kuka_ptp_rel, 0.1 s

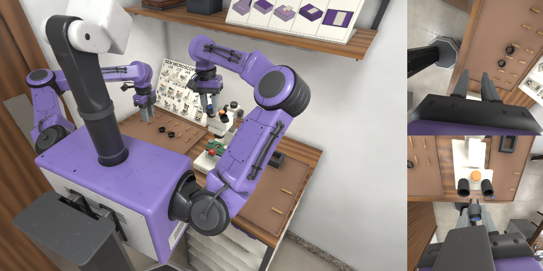R joints 145 20 60 95 -9 -109 88, 441 -75 352, -1 -13 -99, 8 -99 13, 28. L joints 118 59 71 114 -40 -109 -2, 450 230 221, -1 0 -100, 100 0 -1, 30. Torso joints 828. Base. Camera -203 -354 812, 69 33 -64, 43 -90 0

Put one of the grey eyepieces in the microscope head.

R: PTP_REL {A1 -0.06, A2 -0.36, A3 -0.20, A4 -0.15, A5 -0.56, A6 0.59, A7 0.15}
R: GRIP(0.1)
